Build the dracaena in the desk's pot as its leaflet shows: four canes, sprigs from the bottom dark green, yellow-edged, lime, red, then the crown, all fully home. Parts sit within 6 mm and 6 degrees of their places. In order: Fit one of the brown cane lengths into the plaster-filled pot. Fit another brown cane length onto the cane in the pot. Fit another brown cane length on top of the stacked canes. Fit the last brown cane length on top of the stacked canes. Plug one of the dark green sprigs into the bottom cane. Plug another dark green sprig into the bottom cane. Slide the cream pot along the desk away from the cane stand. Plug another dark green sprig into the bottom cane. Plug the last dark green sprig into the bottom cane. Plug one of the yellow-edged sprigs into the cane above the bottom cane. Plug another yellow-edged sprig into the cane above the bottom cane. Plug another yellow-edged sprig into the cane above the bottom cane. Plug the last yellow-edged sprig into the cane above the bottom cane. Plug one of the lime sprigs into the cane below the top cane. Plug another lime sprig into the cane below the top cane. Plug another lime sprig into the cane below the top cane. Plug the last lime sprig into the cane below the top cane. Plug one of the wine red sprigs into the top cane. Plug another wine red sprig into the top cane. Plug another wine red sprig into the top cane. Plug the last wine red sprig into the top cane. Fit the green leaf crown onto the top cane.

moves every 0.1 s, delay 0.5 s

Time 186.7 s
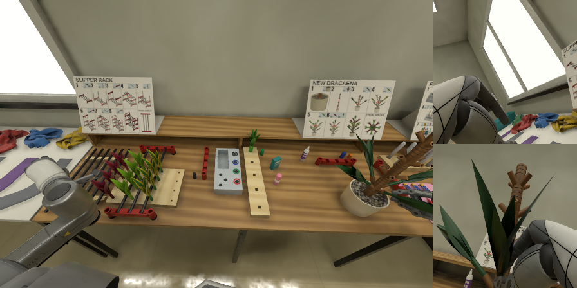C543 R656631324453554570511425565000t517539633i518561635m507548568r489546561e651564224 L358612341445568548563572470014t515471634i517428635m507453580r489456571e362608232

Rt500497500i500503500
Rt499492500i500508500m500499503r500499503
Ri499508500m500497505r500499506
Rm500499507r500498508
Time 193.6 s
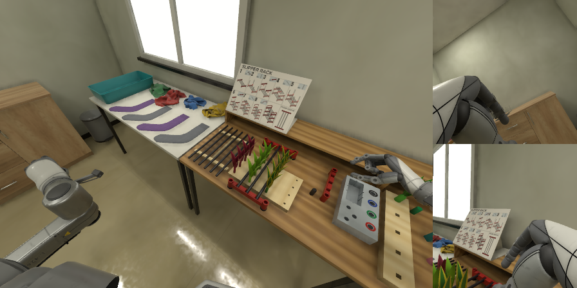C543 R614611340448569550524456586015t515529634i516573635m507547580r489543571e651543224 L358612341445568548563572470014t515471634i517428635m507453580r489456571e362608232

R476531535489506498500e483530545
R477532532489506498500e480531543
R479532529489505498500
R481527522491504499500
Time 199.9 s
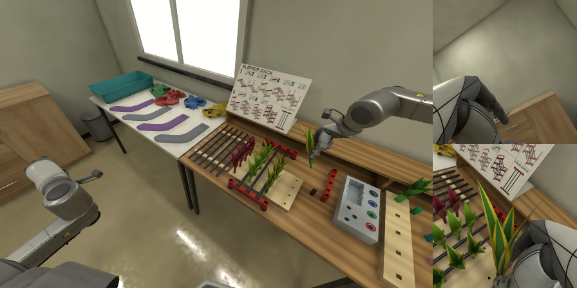C543 R586608354474593474530534589000t517540634i518561635m507548568r489547560e639536273 L358612341445568548563572470014t515471634i517428635m507453580r489456571e362608231

hold
hold
B500498500
B499493499
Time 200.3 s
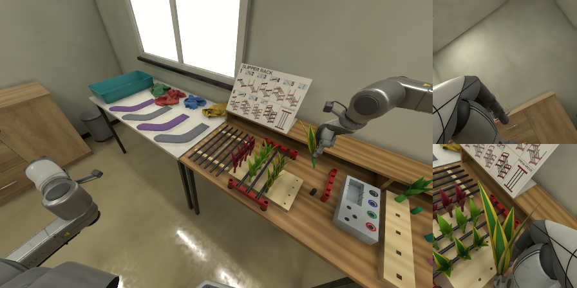C543 R584603351475592469529538588000t517540634i518561635m507548568r489547560e639533273 L358612341445568548563572470014t515471634i517428635m507453580r489456571e362607231

B497486497
B495478494
B494471492
B493464491
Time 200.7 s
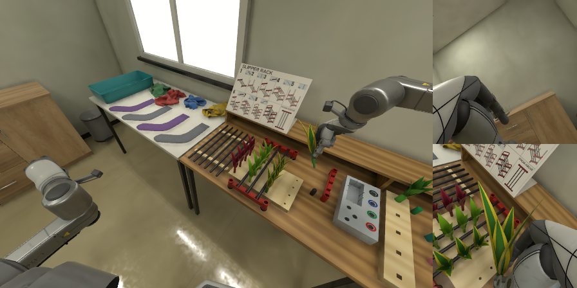C543 R584603351475591468529539588000t517540634i518561635m507548568r489547560e638533273 L358612341445568548563572470014t515471634i517428635m507453580r489456571e362607231

B492457490
B490451489
B489446487
B488442485
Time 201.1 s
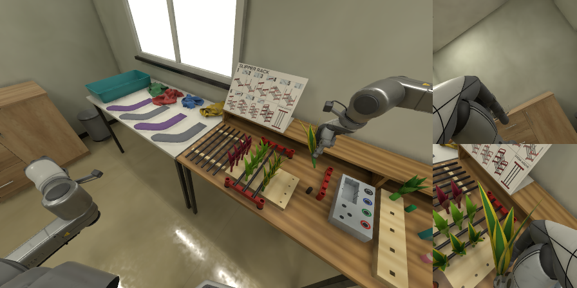C543 R584603350475591468529539588000t517540634i518561635m507548568r489547560e640533272 L359612341445569548563572470014t515471634i517428635m507453580r489456571e363607231

B488437484
B487434484
B486432484
B485430483
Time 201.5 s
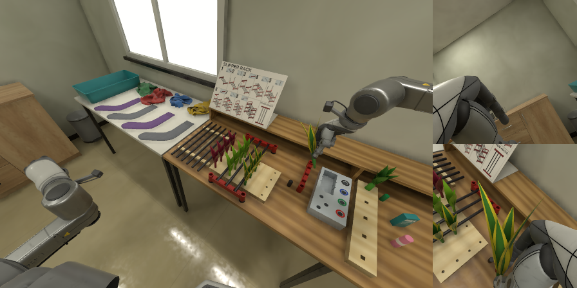C543 R584603350475591468529539588000t517540634i518561635m507548568r489547560e639533273 L359612341445568548563572470014t515471634i517428635m507453580r489456571e362607231

B485429482
B486429482
B486430483
B486432484
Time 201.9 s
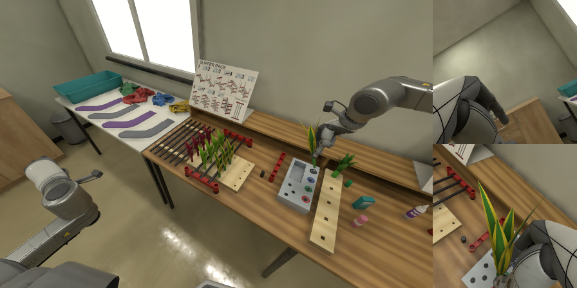C543 R584603351475591468529538588000t517540634i518561635m507548568r489547560e639533273 L359612341445568548563572470014t515471634i517428635m507453580r489456571e362607231

Rt503509497 B486435484
Rt503509497 B487438485
Rt503509497 B488441486
Rt503508497 B490446487
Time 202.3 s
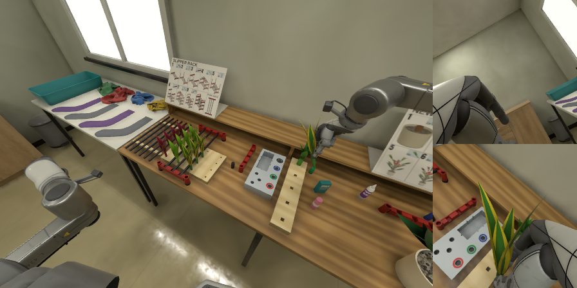C543 R584603351475591468529538588000t517540634i518561635m507548568r489547560e638533273 L358612341445568548563572470014t515471634i517428635m507453580r489456571e362607231

Rt503508497i501490496 B491452488
Rt503508497 B492458489
Rt503509498 B493464491
Rt503509498i501492497 B494471493
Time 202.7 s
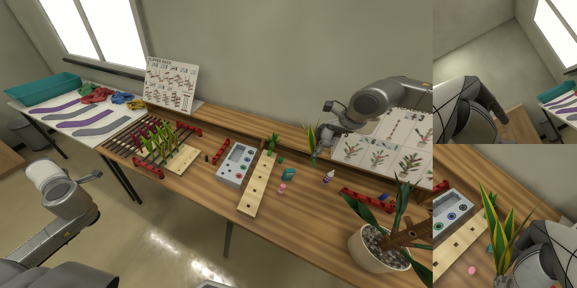C543 R584603351475591468529539588000t517540633i518561635m507548568r489547560e638533273 L358611341445568548563572470014t515471634i517428635m507453580r489456571e361607231

Rt504509497 B495478495
Rt504509497 B497486497
Rt503509497i501491497 B499494498
Rt503508498
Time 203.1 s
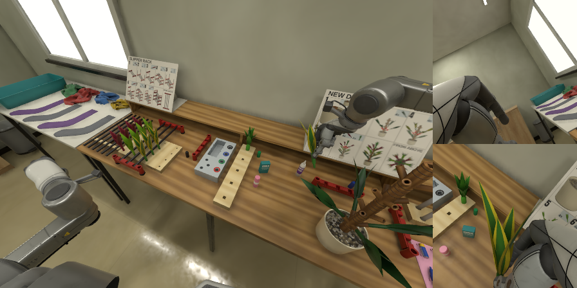C543 R584603351475591468529539588000t517540633i518561635m507548568r489547560e638533273 L358611341445568548563572470014t515471634i517428635m507453580r489456571e361607231

Rt503508498
Rt503508498
Rt503509497
Rt503509497
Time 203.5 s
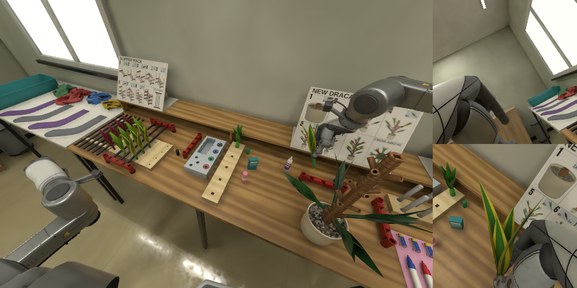C543 R584603351475591468529538588000t517540633i517561635m507548568r489547560e638533274 L358611341445568548563572470014t515471634i517428635m507453580r489456571e361607232

Rt503509497
Rt503508498
Rt503508498
Rt503508498
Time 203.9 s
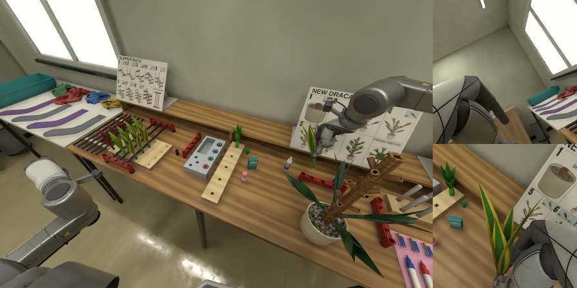C543 R584603351475591468529539588000t517540634i517561635m507548568r489547560e639533273 L358612341445568548563572470014t515471634i517428635m507453580r489456571e362607231

Rt503509497
R501499497499500500500t503509497
R502499495497499500500t503509497
R505500492495498500500t503508498
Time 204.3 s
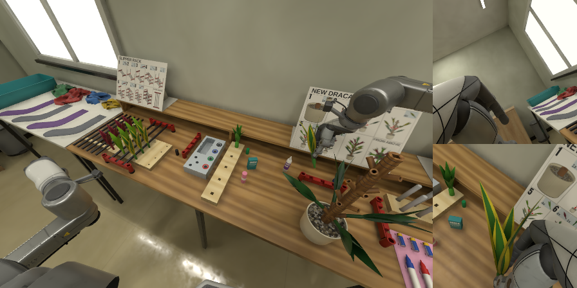C543 R584603351475591468529539588000t517540634i517562635m507548568r489547560e638533273 L358612341445568548563572470014t515471634i517428635m507453580r489456571e362607231

R506500488493498501500t503508498
R508500484491497501500t503508497
R510501481489496501500t503509497
R511501480488496501500t503508497
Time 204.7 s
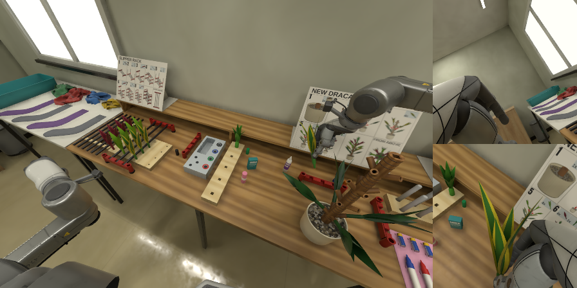C543 R584603350475591467529539587000t517540634i517562635m507548568r489547560e638533273 L358612341445568548563572470014t515471634i517428635m507453580r489456571e362607231

R511501481487496501500t503508498
R509502483489497501500t503508498
R506503486491497501500t503508498
R503503490493498500500t503509497
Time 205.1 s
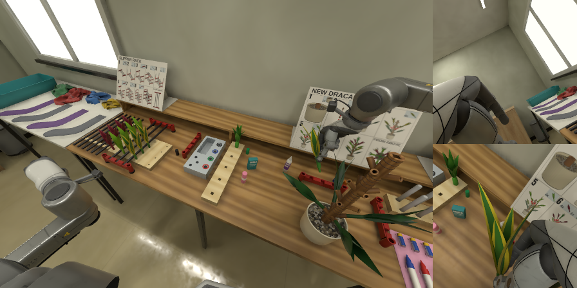C543 R586603345476587458526548584000t517540634i517562635m507548568r489547560e639533272 L358612341445568548563572470014t515471634i517428635m507453580r489456571e362607231

R501503494495498500500t503509497
R500502497t503509497
Rt503508497
Rt503508497
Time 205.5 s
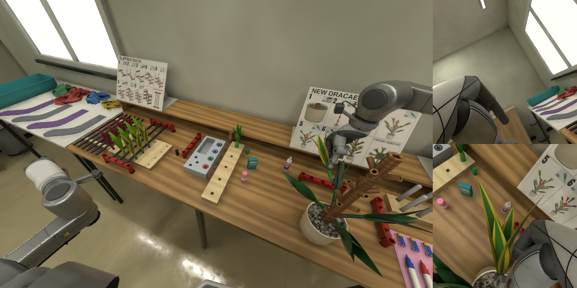C543 R590604337477578442520562576000t517540634i517562635m507548568r489547560e639535272 L358612341445568548563572470014t515471634i517428635m507453580r489456571e362607231

R500499499500500500500t503508498
Rt503508498
R500500497t503508498
R501501495501500501500t503509497
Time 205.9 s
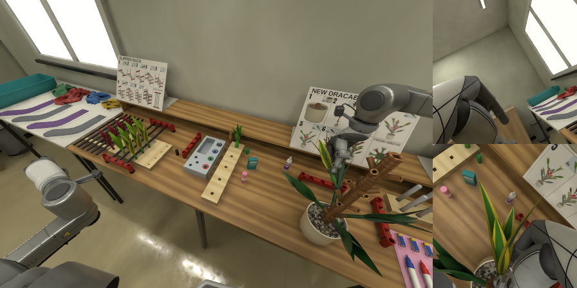C543 R591605334478573436518568571000t517541634i517562635m507548568r489547560e639536273 L358612341445568548563572470014t515471634i517428635m507453580r489456571e362607231

R502502494t503509497
R502502494501501501500t503508497
R502503494t503508498
R503504494t503508498
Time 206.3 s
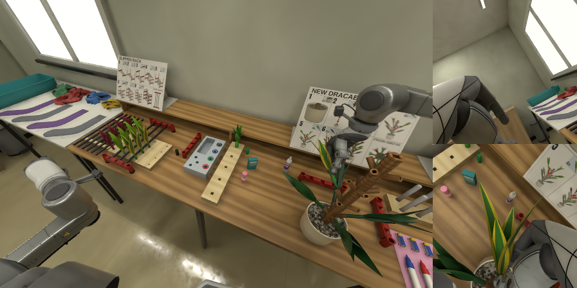C543 R591605334478573435518568571000t517540634i517562635m507548568r489547560e639536273 L358612341445568548563572470014t515471634i517428635m507453580r489456571e362607231

R503505493t503508498
R502505493t503509497
R502505493t503509497
R503504493t503508497
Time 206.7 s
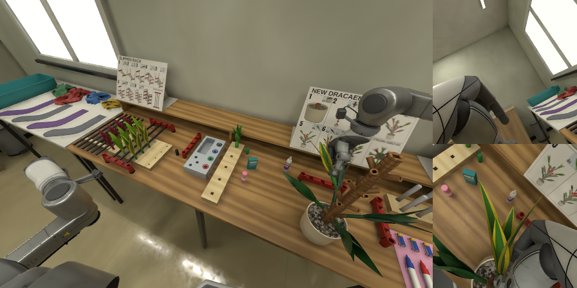C543 R592606332477574436518567572000t517540634i517562635m507548568r489547560e640536271 L358612341445568548563572470014t515471634i517428635m507453580r489456571e362607231

R502503495t503508497
Rt503508498
Rt503508498
Rt503508498
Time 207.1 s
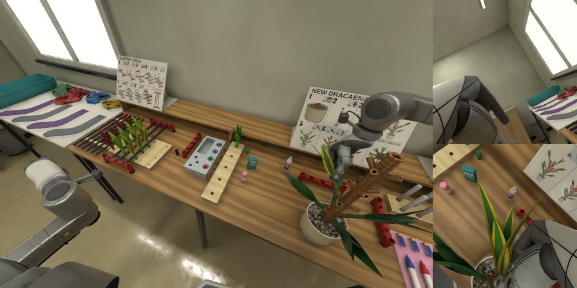C543 R593608330477574437518567572000t517540634i517562635m507548568r489547560e641537269 L358612341445568548563572470014t515471634i517428635m507453580r489456571e362607231

Rt503508497
Rt503508497
Rt502507498i501492497
Rt501503499i500497499
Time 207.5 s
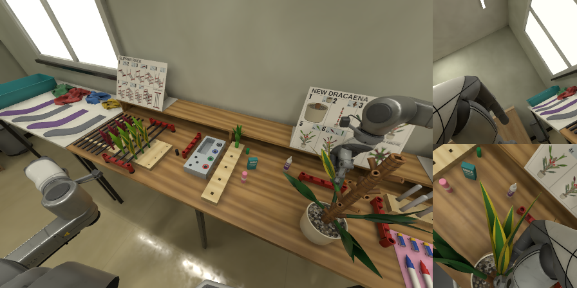C543 R593610328477574437518567572000t517540633i517562635m507548568r489547560e642537267 L358612341445568548563572470014t515471634i517428635m507453580r489456571e362607231

Rt500500501i500501500
Rt500499500
Ri500501500
Rt500499500
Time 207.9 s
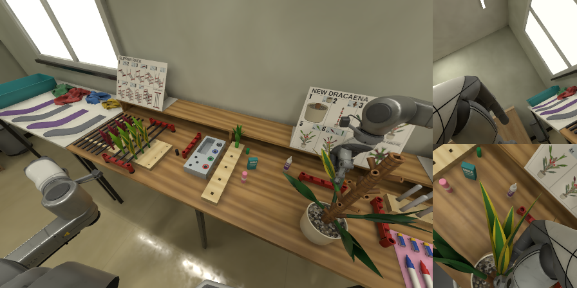C543 R593610328477574436518567572000t517540633i517562635m507548568r489547560e642537267 L358612341445568548563572470014t515471634i517428635m507453580r489456571e362607231

Rt500498500i500502500
Rt499493500i499506500m500500502r500499502
Rt499492500i499508500m500497504r500498506
Rt499493500m500499508r500497507
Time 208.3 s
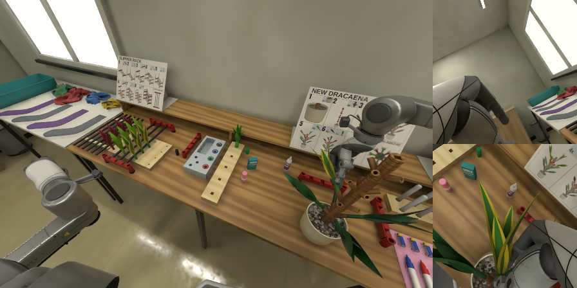C543 R593610328477574436518567572000t517539634i517563635m507548568r489547560e642537267 L358612341445568548563572470014t515471634i517428635m507453580r489456571e362607231

Rm500500505r500498507
Rm500500503r500499505
Rm500500502
R503496500m500500502r500500502
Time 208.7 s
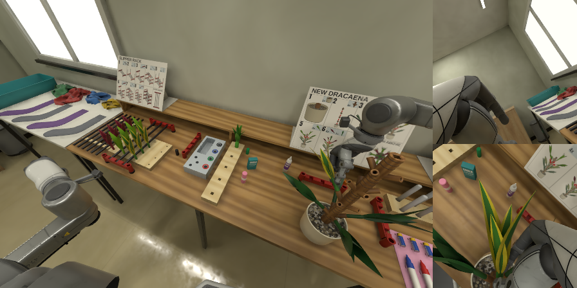C543 R593610328477574437518567572005t516536634i517566635m507548568r489547561e642537267 L358612341445568548563572470014t515471634i517428635m507453580r489456571e362607231

R506493503m500500502
R509490505m499500502
R510489506m499500502
R510489506501500500500m500500502
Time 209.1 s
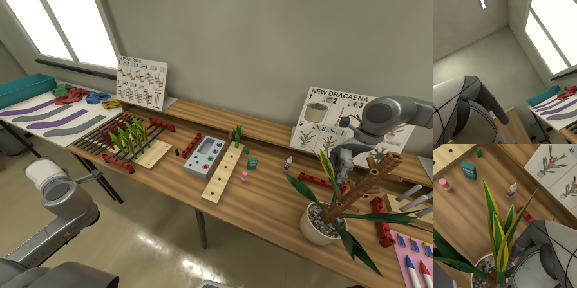C543 R593610328477574437518567572014t515530634i516572635m507547575r489544569e642537267 L358612341445568548563572470014t515471634i517428635m507453580r489456571e362607231

R510490506502500500500m500501502
R510489508503501499500m500501502
R511487512505503499500
R511484518508504499500
